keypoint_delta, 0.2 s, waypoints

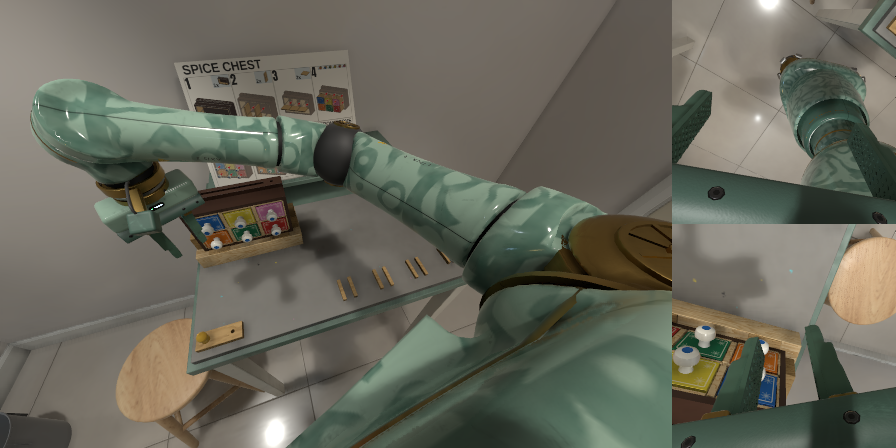R -265 321 240, -1 100 1, -68 1 -74, 34. L -348 219 -74, 1 100 0, 79 0 61, 110. Base. Head -37 49. Camera 1304, 0 75 66, 100 0 0

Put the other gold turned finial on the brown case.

R506534446501501498501501498 L500500500500500500500500500 B500500500 E501500
